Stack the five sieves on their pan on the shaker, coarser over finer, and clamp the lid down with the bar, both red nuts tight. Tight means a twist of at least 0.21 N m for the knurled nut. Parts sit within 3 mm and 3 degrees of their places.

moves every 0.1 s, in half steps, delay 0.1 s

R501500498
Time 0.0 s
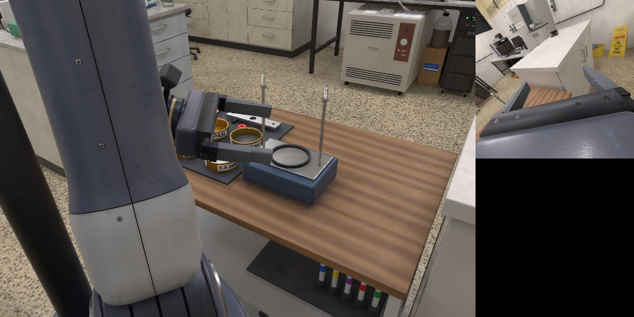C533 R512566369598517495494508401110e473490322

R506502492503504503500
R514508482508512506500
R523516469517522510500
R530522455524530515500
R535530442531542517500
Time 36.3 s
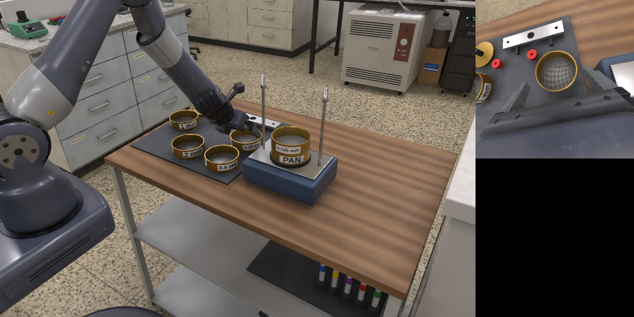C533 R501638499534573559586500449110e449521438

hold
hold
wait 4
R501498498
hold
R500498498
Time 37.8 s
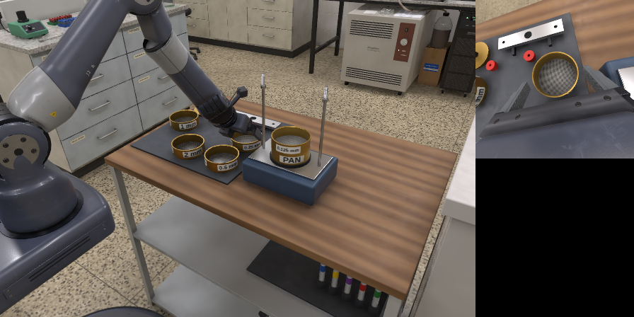C533 R503644502534573559586500449110e452526441

R511530518
R510528514
R506518509
R503508505
hold
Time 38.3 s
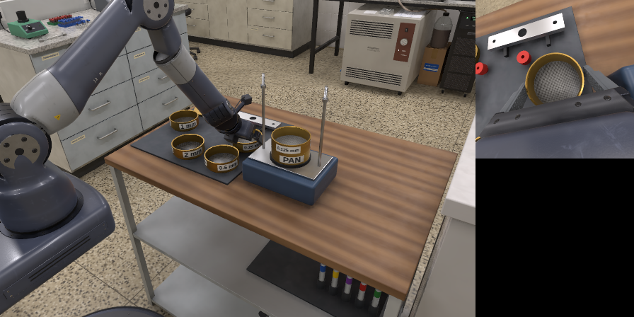C533 R506650506534573559586500449110e454532445

R500500500
hold
hold
R500498498500500500483
hold
hold
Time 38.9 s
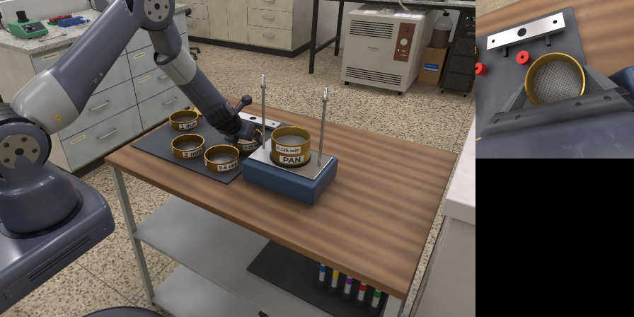C533 R506650506534573559586500449104e454533445

hold
hold
hold
R500474498
R499448496
R497424495
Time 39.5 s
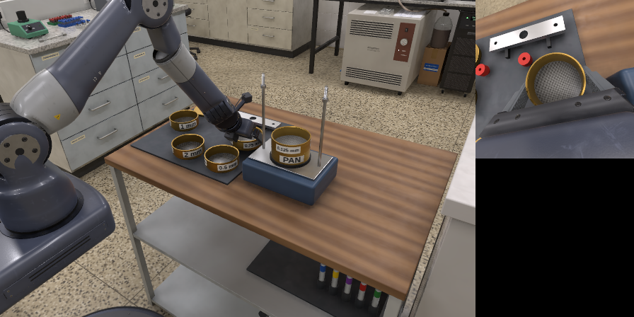C533 R506645506535573559586500449103e452528443

R493416487
R486420462
R478434435500502500500
R472450420500504500500
R470460411500504500500
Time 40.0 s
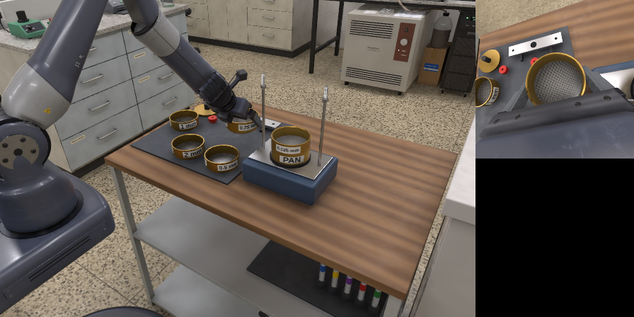C533 R502626493536573558585500448103e444511431

R467464407500504500500
R469464407
R474464403500504500500
R485466405
R506470408500502500500
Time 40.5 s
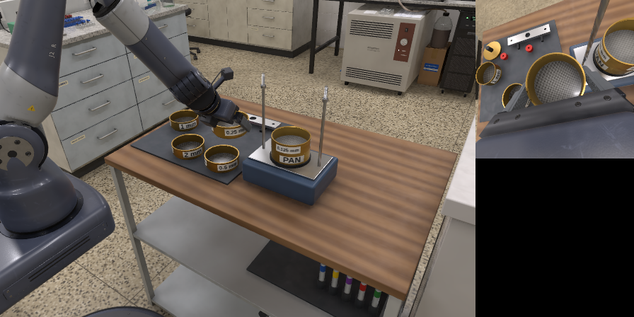C533 R494615468538573557583500445103e434499414

R529472410500504500500
R554478421
R573484430
R584488440500502500500
R586488450
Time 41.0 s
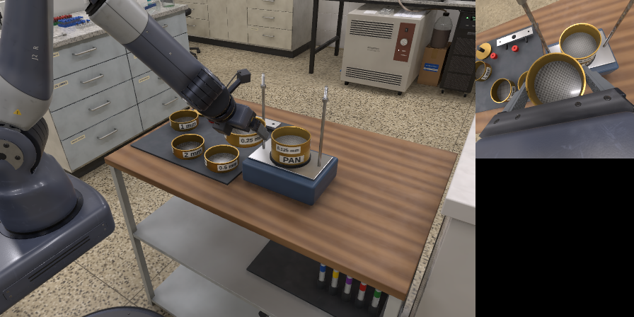C533 R510610446539573556582500443103e438499403

R576494475
R564498499
R542500512
R522500515
R511500510
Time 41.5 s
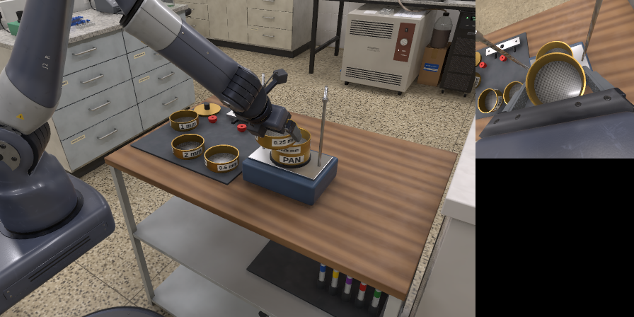C533 R525610445539573556582500443103e446504402

R505498505
hold
hold
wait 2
R513500517
R526502537
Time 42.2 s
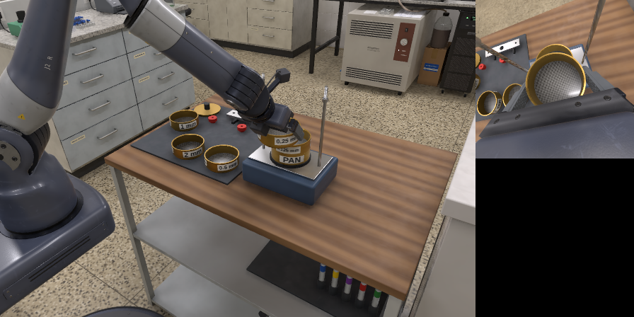C533 R526610446539573556582500443103e447505403

R533502551
R533502551
R526514539
R516526525
R507526511
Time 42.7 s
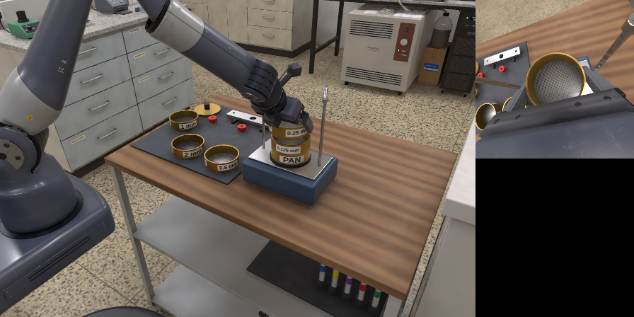C533 R534613458539573556582500443103e454511410

R502518501
R500514498
R498512499
R498506499
R498502499
